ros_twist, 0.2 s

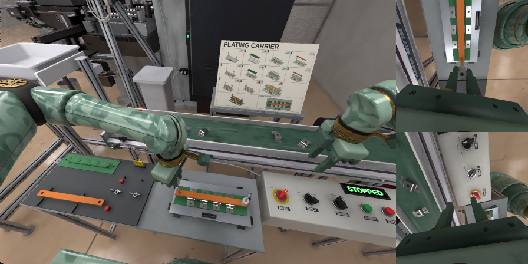R 444 -303 994, 0 0 -100, -100 0 0, 41. L 342 113 945, 0 0 -100, -97 25 0, 18. Base. Head 9 46. Camera 147 13 1372, 69 11 -72, 16 -99 0

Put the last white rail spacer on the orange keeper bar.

right_twist: {linear: {x: 0.000, y: 0.000, z: 0.000}, angular: {x: 0.00, y: 0.00, z: 0.00}}
right_gripper: {position: 0.041}
left_twist: {linear: {x: 0.002, y: -0.002, z: -0.016}, angular: {x: 0.00, y: 0.00, z: 0.00}}
left_gripper: {position: 0.000}
cmd_vel: {linear: {x: 0.000, y: 0.000}, angular: {z: 0.00}}
head: {pan: 0.00, tilt: 0.00}
